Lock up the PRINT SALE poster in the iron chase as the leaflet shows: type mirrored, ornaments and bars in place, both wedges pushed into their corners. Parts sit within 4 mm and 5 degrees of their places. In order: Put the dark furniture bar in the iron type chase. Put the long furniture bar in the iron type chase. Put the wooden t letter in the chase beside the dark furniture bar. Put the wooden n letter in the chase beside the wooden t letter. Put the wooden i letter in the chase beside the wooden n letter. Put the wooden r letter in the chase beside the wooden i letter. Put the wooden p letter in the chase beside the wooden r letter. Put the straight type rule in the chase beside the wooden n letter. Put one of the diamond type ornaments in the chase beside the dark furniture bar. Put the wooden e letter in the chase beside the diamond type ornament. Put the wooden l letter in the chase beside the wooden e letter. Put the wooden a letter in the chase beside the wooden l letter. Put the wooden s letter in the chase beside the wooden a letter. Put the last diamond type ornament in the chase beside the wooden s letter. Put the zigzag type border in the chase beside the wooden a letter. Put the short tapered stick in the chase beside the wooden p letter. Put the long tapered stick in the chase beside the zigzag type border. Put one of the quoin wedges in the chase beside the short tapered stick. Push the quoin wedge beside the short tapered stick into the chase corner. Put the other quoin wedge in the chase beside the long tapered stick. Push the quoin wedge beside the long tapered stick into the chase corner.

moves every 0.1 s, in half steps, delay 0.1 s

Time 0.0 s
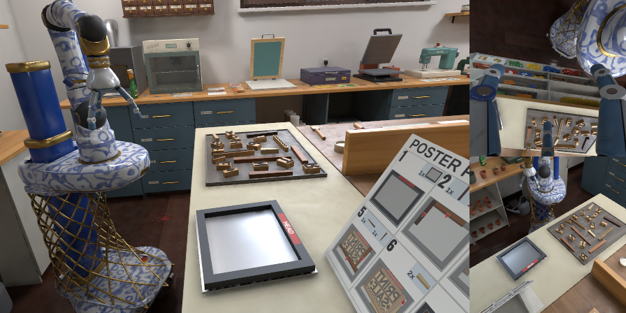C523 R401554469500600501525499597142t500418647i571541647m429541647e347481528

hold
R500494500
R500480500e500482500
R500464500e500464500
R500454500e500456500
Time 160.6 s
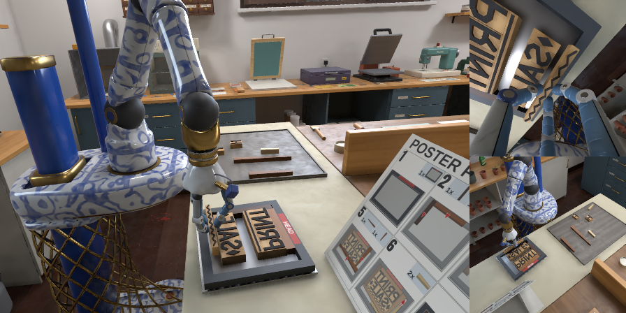C523 R480595387500600500402500482015t500483647i513508646m488508646e452475437

R500516502
R500514500
R500510500
R508504501
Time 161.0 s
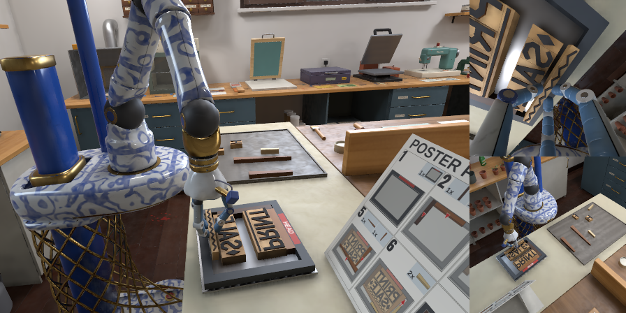C523 R480599388500600500402500482015t500483647i513508646m488508646e454477436

R516500502
R523500504
R525500505
R525500505
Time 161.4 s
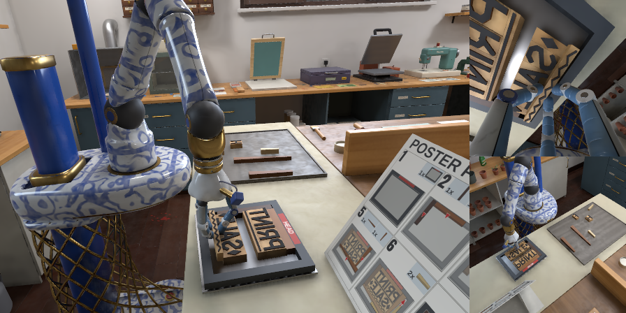C523 R484599388500600499402500482015t500483647i513508646m488508646e456478436

R521500504
R514500502500500498500
R508500501
R494500499
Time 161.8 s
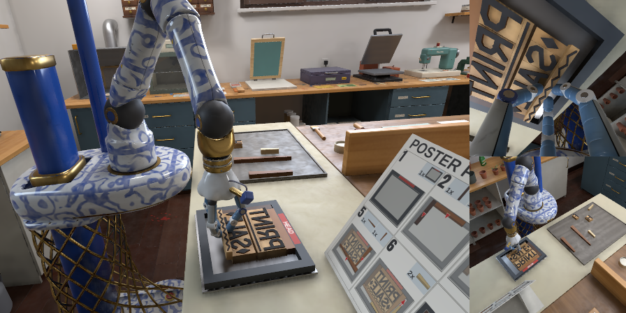C523 R488599389500600499402500482015t500483647i513508646m488508646e457478437

R477502496
R475504497
R482508498
R492512499
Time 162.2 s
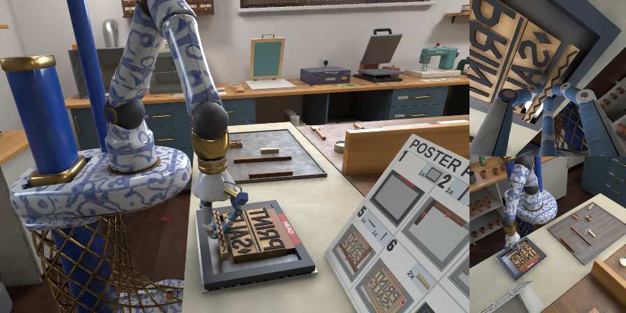C523 R484600388501600499402501482015t500483647i513508646m488508646e456478436

R498512498
R500508500
R500506500t500504498i500498499m500497499
Rt500501500i500499500m500499500
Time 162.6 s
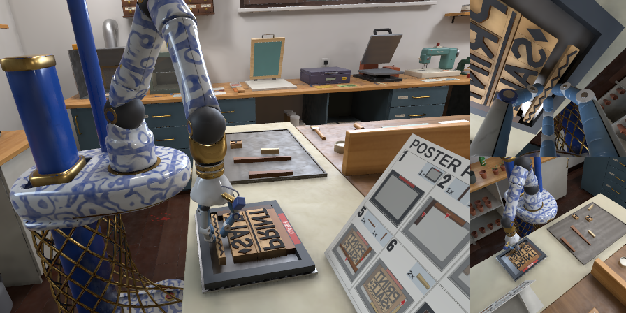C523 R483602388500600499402500482015t500483647i513508646m488508646e457479435

Rt500499500i501500500m499500500
Rt500499500i501501500m499501500
Rt500498500i502501500m498501500
Rt500498500i503501500m497501500
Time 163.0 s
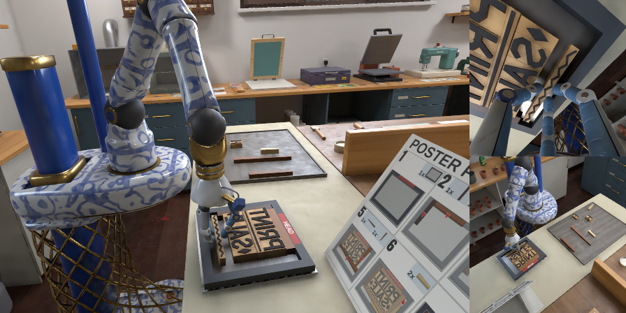C523 R483603388500600499402500482018t500481647i514509646m487509646e457479435

Rt500498500i503501500m497501500
Ri502501500m498501500
hold
hold
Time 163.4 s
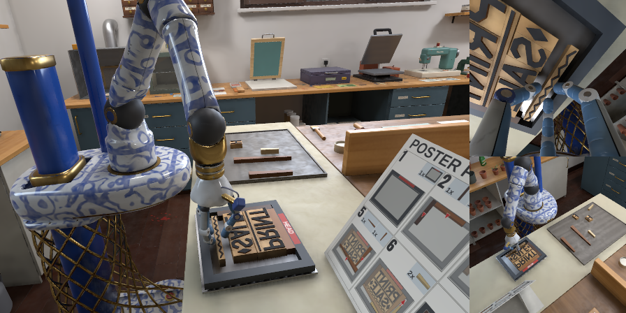C523 R483603388501600499402500482023t500480647i517510646m484510646e457479435

R496496500504500483500
R492494501508500465500t500497499i502501500m498501500
R488490497511500453500t500491499i507504500m492504500
R488488497511500451500t500487499i512507500m487507500
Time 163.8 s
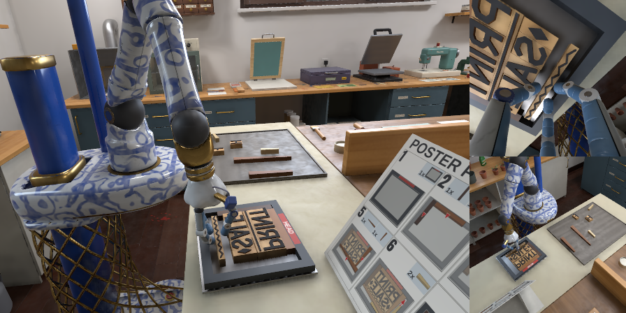C523 R483602388521598504404521483028t500476646i519511646m482511646e446476428

R496490498506500467500t500485500i516509500m484509500
R506492499t500488500i516509500m486508500
R512496501i511506500m490506500
R512498501500500498500i504502500
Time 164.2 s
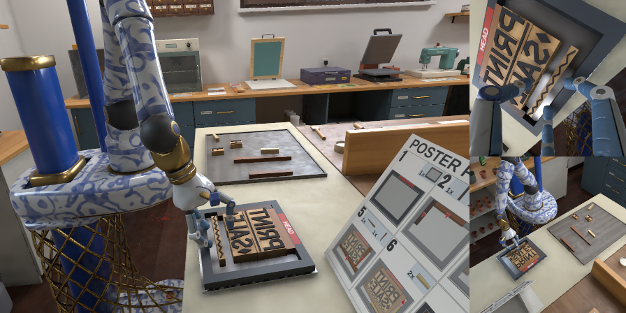C523 R483600388534594506408535483064t500460646i536520646m466520646e439475425

R508502501i500500501m499501500
R504508502i498499500
R506510501m501499500
R508510501m501499501
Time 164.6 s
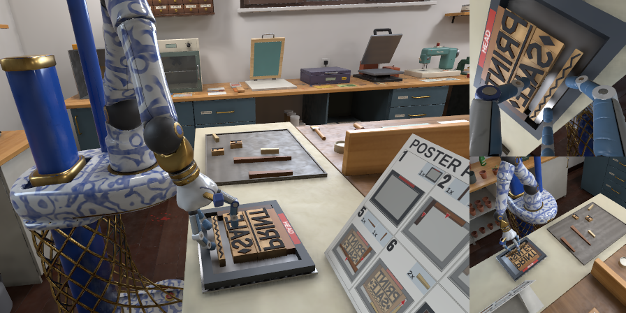C523 R485601388535593506408536483065t500460646i535520646m465520646e440475424

R512510503
R515508504
R517504504
R518500502
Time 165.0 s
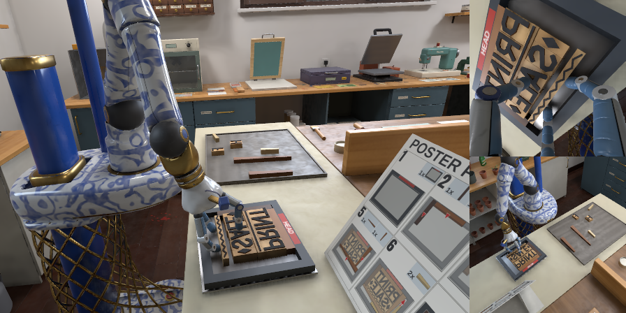C523 R488603389535593506408536483064t500460646i535520646m465520647e442477423

R514500502
R508498501
R500496500
R494494499
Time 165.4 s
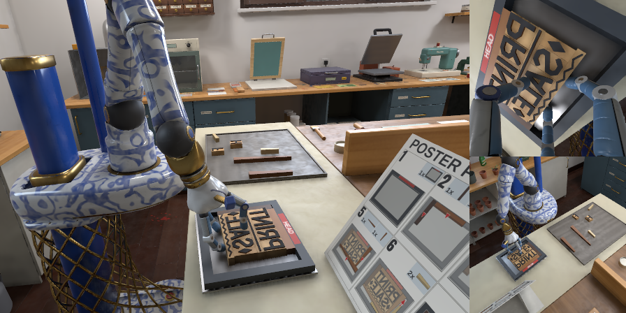C523 R490603389535593506408536483064t500460646i535520646m465520647e442477423

R494496499
hold
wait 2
R498492500
R498482500
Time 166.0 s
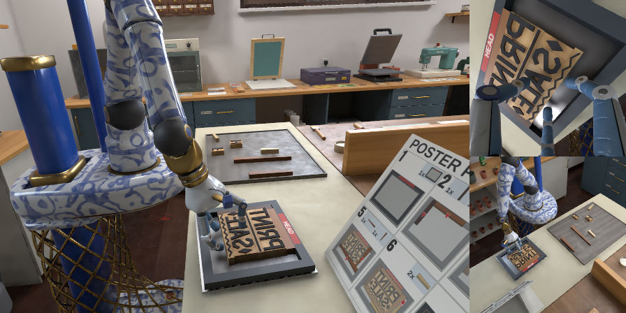C523 R489602389535593506408536483064t500460646i535520646m465520647e442476424

R500472500
R500468500500498500500t500502500i498499500m503498499
R503472508496488500500t500508500i493496500m508496499
R508478515492476501500t500511500i490494500m511494500
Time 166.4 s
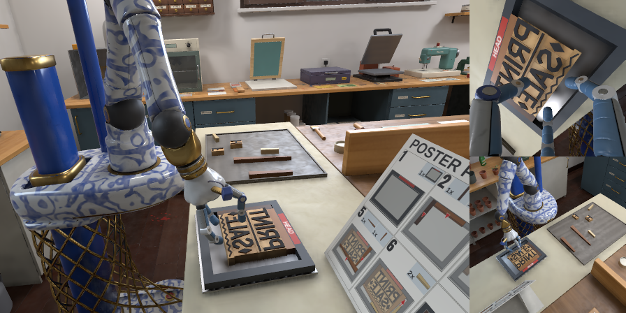C523 R489596389535593506408536482062t500461646i534519646m467519647e440473428

R513484529484460502500t500508500i493496500m506497500
R519486540478442502500t500503499i496498499m504497499
R524490554472422501500t500501500i499500500m501499500
R527494561468406502500i499500500m501499500
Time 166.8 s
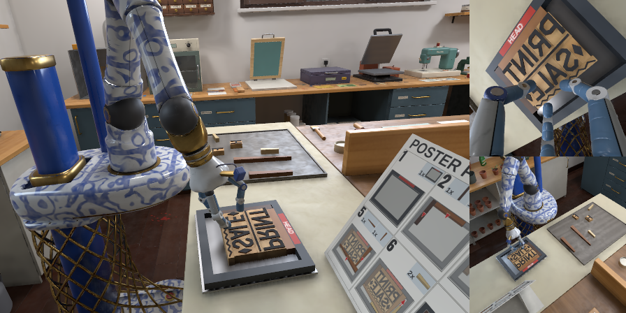C523 R492593396532595506421530447043t500470646i526515646m475514646e439471434

R528496567468400504500t500503500i497498499m504498499
R530496567470398503500t500501500i499499500m501500500
R530498567472398503500i499499500m501499500
R530498567472398503500t500502500i497498500m503498500
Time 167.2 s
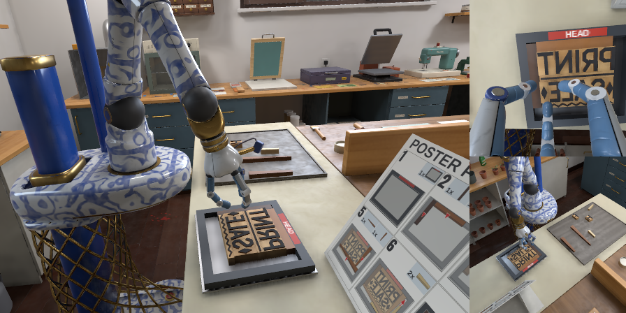C523 R498592410526596505480510403039t500472646i524514646m477513646e439469440

R530498567474398505500t500499500i500500501m500500501
R530498567476398505500t500502499i497498499m503498499e509502509
R530498567478396504500t500500501i501501501m498501501
R529498565478396504500t500501501
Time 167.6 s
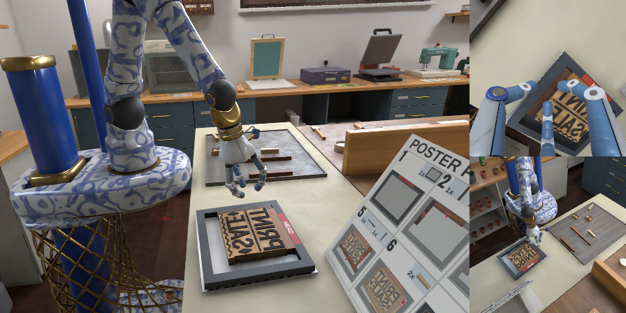C523 R504592425520598504554492416036t500472646i523513646m478512646e441469443

R532498567480396504500i501501501
R532498567483396506500m499501500
R530498567485396506500
R530498567485396506500
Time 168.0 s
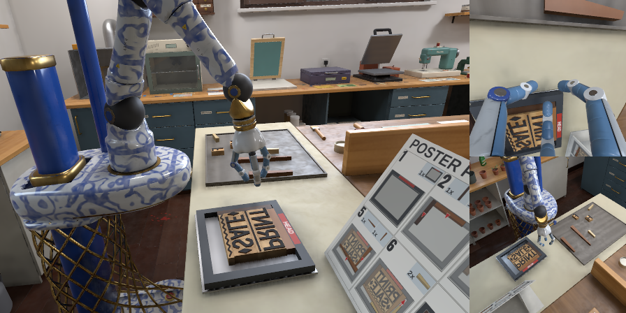C523 R510592439514599502597487480038t500473647i524514647m476513647e446471445

R528498567487396506500
R530500567489396507500
R530498567491396507500
R530498567493396507500e539522488
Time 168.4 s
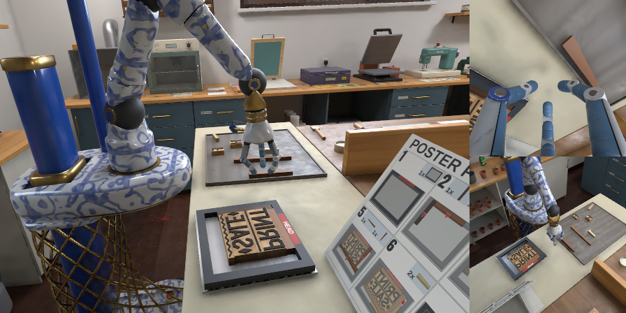C523 R516591454508600501583493556038t500473647i524514647m476514647e453474445

R527500563495400507500e541526485
R527504557495406507500e541528489
R522506550496422504500
R517508540498440504500
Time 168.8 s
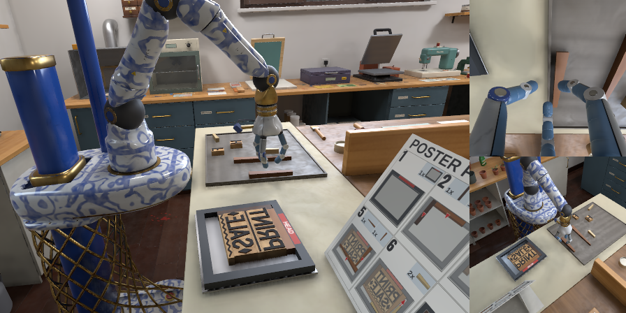C523 R521592467502600500525500597038t500473647i524514647m476514647e461479442

R511512525500462502500
R505516511500480502500
R501510506500492500500
hold
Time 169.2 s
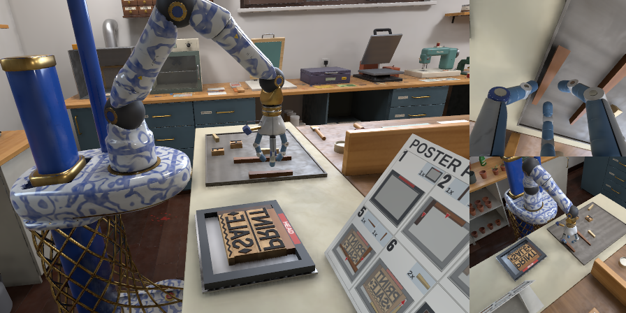C523 R523594471499600500500500600038t500473647i524514647m476514647e465482442

R500500500
hold
hold
hold
R504506502
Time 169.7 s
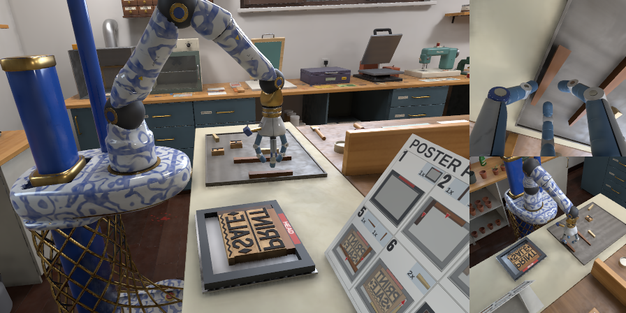C523 R523595471500600500500500600038t500473647i524514647m476514647e465482442

R506516503
R506526501
R502530500
R500528500
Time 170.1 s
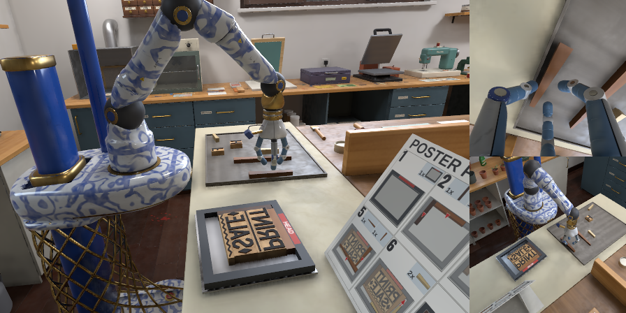C523 R524599472500600500500500600038t500473647i524514647m476514647e469485442

R498524500t500503500i497498500m503499500
R500518500t500505500i495497500m504497500
R500512498t500506500m504497500
R500506500t500505500i495497500m504497500
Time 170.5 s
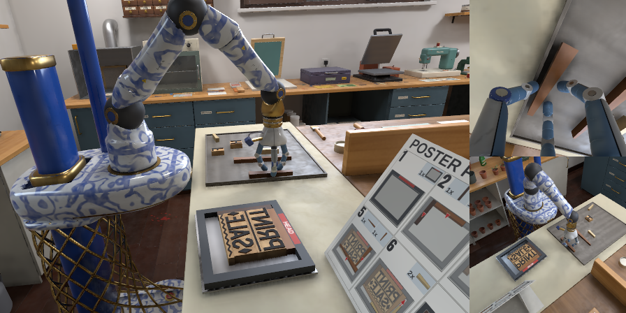C523 R524603472500600500500500600031t500476647i521512647m479512647e471487442

Rt500505500i496497500m505498500
Rt500503499i497498499m503498499
Rt500503498i496498498m504498498
Ri497498498m502498498
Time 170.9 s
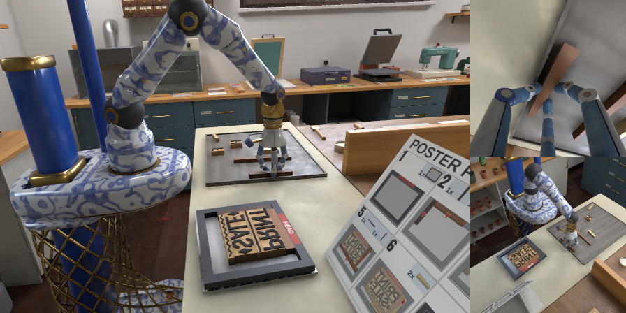C523 R524604472500600500500500600024t500480647i517510647m483510647e471487442

Rt500505499i497497499m503497499
Rt500505499m501497499
Ri497497499m503498499
R500498500
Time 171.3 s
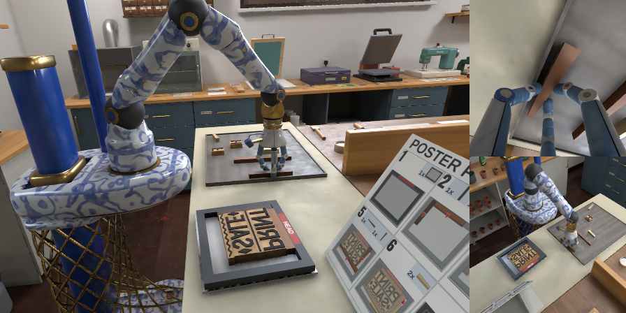C523 R524604472500600500500500600022t500480647i515510646m484510646e471487442

R500490500
R500478500
R500468498
R500462496500502500500
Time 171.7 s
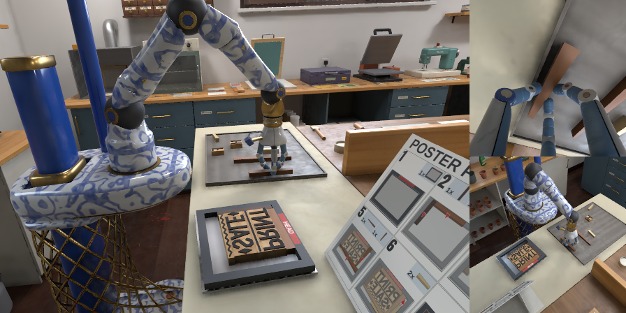C523 R524601472500600500500500600021t500480647i515510646m485510646e469485442

R498466484500512500500m501497499
R494474468500526500500
R490484445500544502500
R487486421500562502500
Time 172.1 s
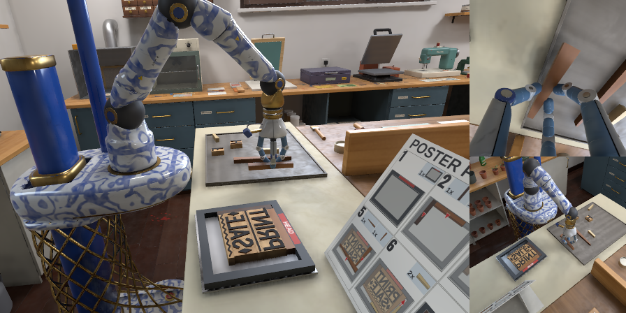C523 R523594467500600500514500599021t500480647i515510646m485510646e463481441

R484490393500584500500
R480492375500598500500
R477496368500604500500
R477498366500606500500
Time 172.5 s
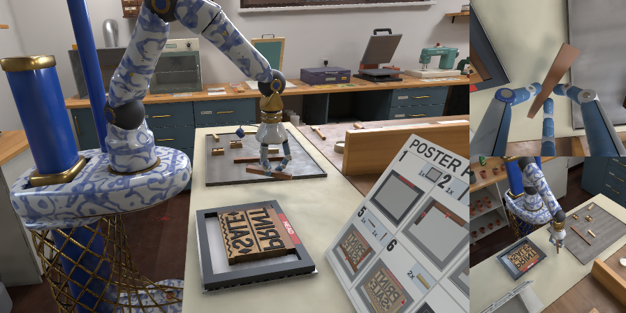C523 R520593444500600500570500571021t500480647i514510646m485510646e457478437

R477498366498606500500e485500470
R477496368498606500500
R477498366500606500500
R479498368500606500500
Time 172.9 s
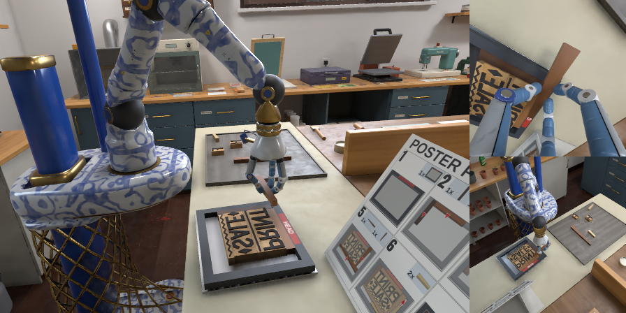C523 R515592415500600501600500499021t500480647i514510646m485510646e454479431

R477498366498606500500
R477498368498604500500
R478498374498600500500i499497499m500497500
R481500383498594500500i498497498m502498499
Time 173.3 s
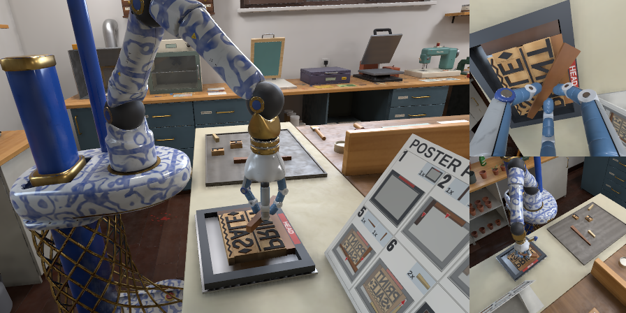C523 R511592387500600501570501429021t500480647i514510646m485510646e456484423

R483504403498578500500
R488508425498560500500
R493512453498538500500
R497516474498520500500
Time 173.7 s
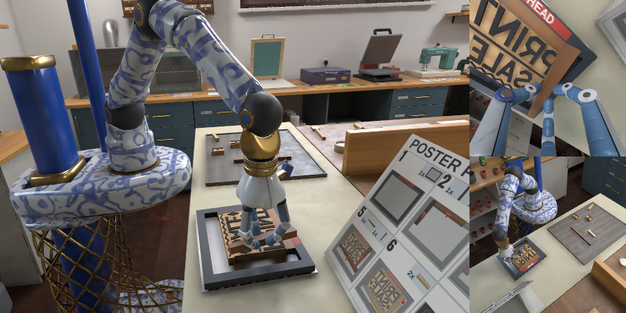C523 R508593367500600501524501403020t500480647i514510645m485510646e459490417

R499510490498508498500
hold
R498500502498500500500
hold
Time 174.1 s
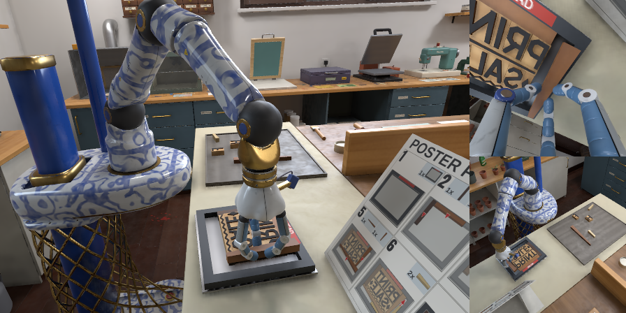C523 R507595365500600500518500402020t500480647i514510645m485510646e460491416

hold
R502508502500500502500
R504516504498502504500
R504522504498502504500
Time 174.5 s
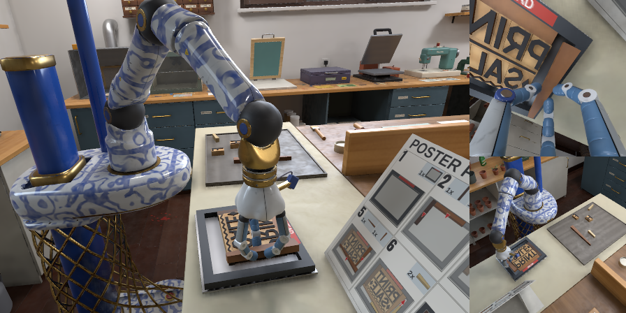C523 R507596366499600500518500402020t500480647i514510645m485510646e461492416

R500522502500500502500
R500518500i499498499m501497499
R500512500
R504510502500500498500
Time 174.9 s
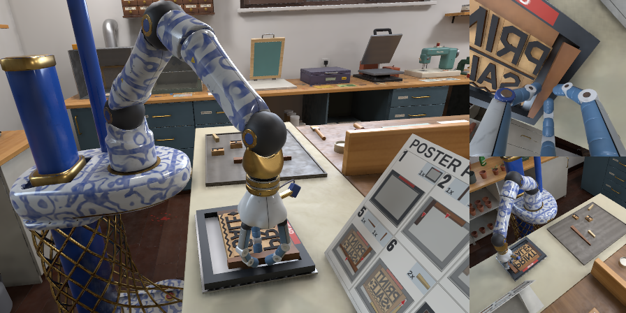C523 R508600366497600500517500402020t500480647i514510645m485510646e463494416

R506508501502500496500t500503499i499498500
R504504500t500501500i500499500m500499500
Rt500499500i501500500m499500500
Rm499501500
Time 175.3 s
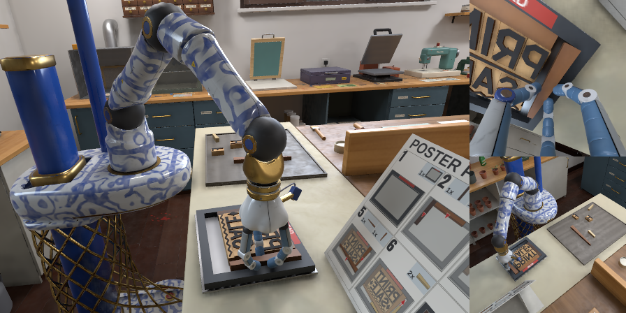C523 R509602366499600500518501402021t500479647i514510646m485510646e463494415

hold
hold
hold
hold
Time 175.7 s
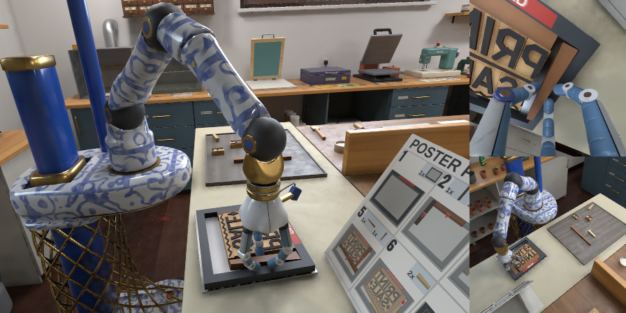C523 R509602366499600500517501402023t500478647i515510645m484511646e463494415

R500498498516502502500
R501496494535506504500
R501498490547508505500
R499500490551508504500
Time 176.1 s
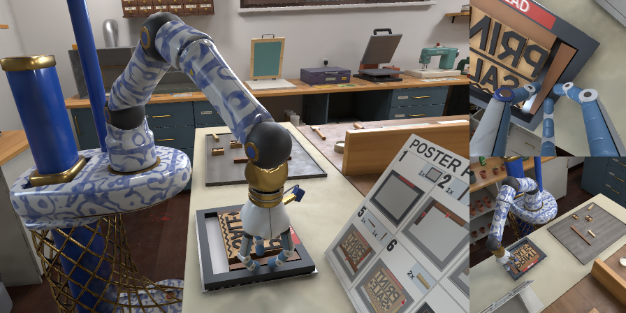C523 R509601365497598521514521403023t500479647i515510645m484511646e462503406

R499500492549508505500i501500501m499499501
R499502494543508505500i502500501m498499501
R498502502527504503500
R497504508
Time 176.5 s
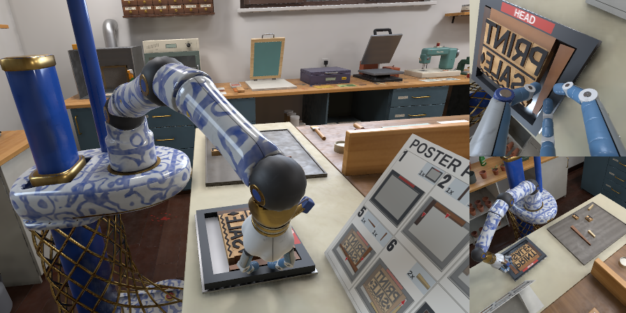C523 R509600365495588547509548412023t500479647i516509646m484509646e463521396

R498504516m498501501
R498504518i502502501
R500504518m498502501
R500504518m498503501
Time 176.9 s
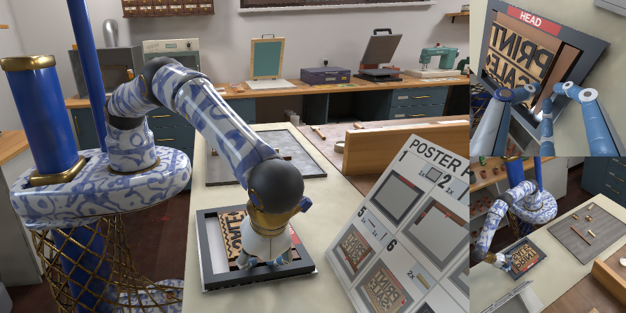C523 R508601368495588548509548413023t500479647i517510646m484509646e462518397

R500504514
hold
R500500504i502501501m497503502
R502494502
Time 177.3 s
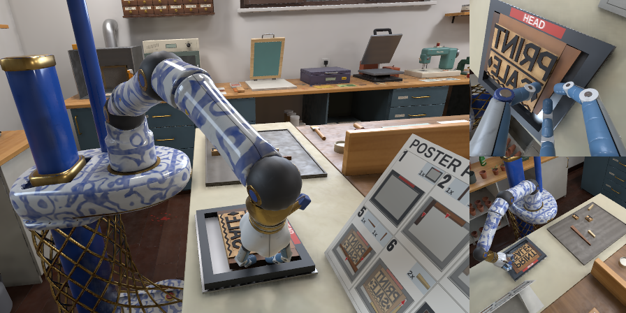C523 R508600369496588548508548413024t500479647i517511646m483510646e462516398

R502494500
Rm499501500
Ri500499500m501499500
Rm501499499
hold
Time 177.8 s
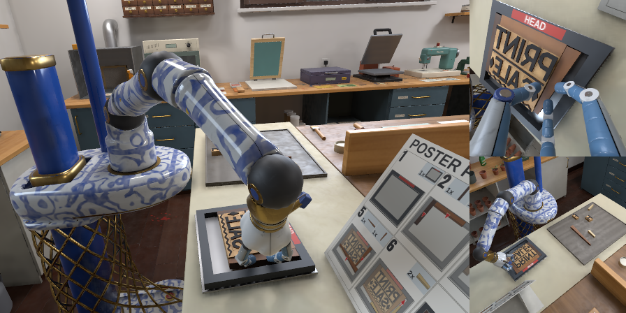C523 R508600369495587548509548413026t500479647i518511647m482511647e462516398

R500496500
R500490500m500499500
R500484500
R500480504t500498500i502501500m498501500
R500480516500492496500t500494500i505503500m495503500
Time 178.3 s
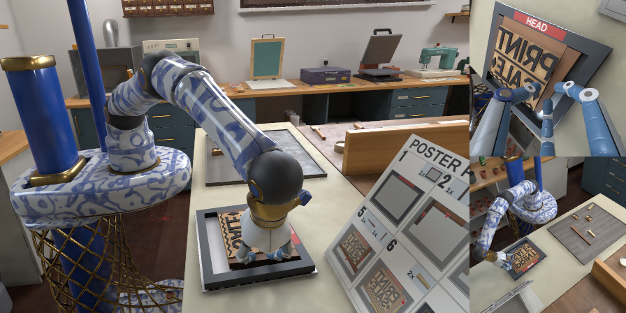C523 R508597369495587548509548413026t500479647i518510647m482510647e462515398

R502480532497482490500e487458513
R504484556496468482500
R503486578495454476500
R506488604493440471500
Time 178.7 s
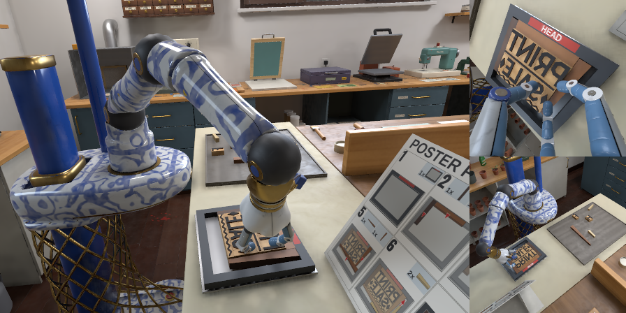C523 R509594378496589545528545415037t500473647i523513647m477513647e459502404

R508490624490428467500
R507492632490422465500
R507494632490420467500
R509496634491420471500
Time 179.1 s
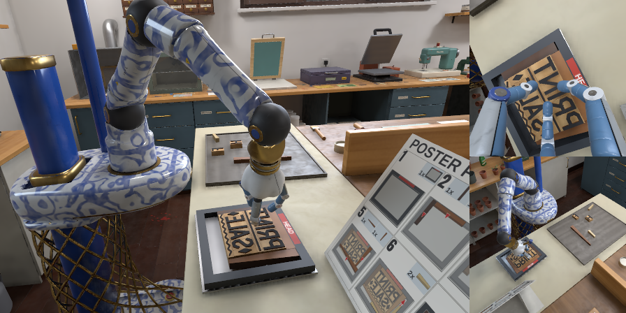C523 R510593404497593536577526441037t500473647i523513647m477513647e454486417

R509496634489418473500
R507496634489418473500
R507496634489418475500
R507496634490418479500
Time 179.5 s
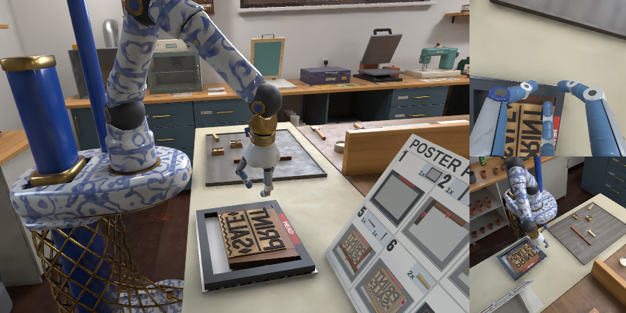C523 R511592433498597526600504496037t500473647i523513647m477513647e452478430

R509498634490416481500e507486544
R509498634490416483500e513492541
R509496632488416485500
R507496634488416487500
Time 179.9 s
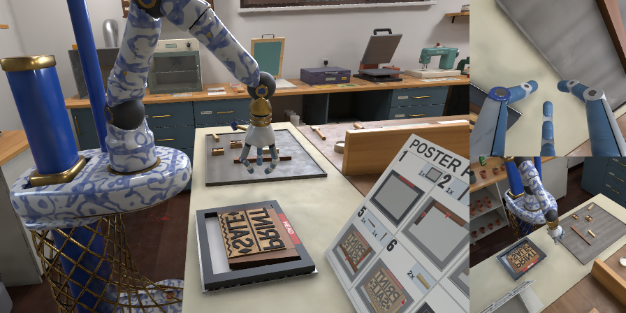C523 R513592461498599515583493556037t500473647i523513647m477513647e455476440

R507498634489418489500
R508500628489420491500
R507500620489424493500
R505504598491438495500
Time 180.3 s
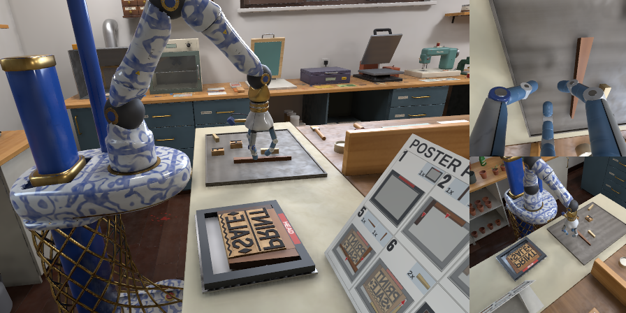C523 R514592489499600505535495594037t500473647i523513647m477513647e463478452

R502508574494452497500
R503512548496470498500
R501514526498484498500
R501510510
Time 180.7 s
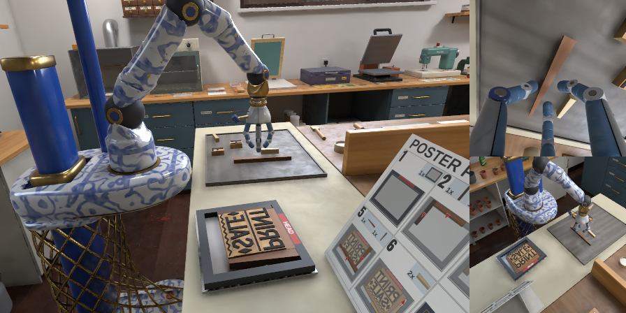C523 R515594503500600500504500600037t500473647i523513647m477513647e468482457

R500504502500498500500
hold
hold
R496506496
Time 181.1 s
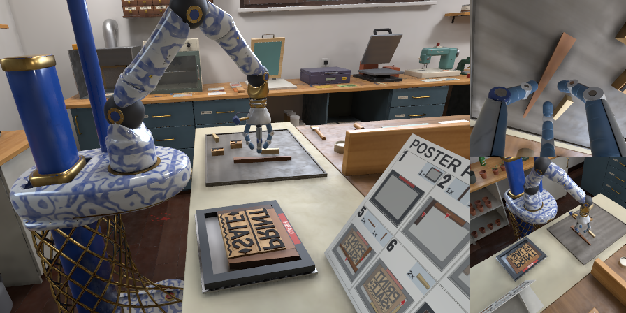C523 R515595504500600500502500600037t500473647i523513647m477513647e469482458

R491516495
R494526497
R500530498
R500528498
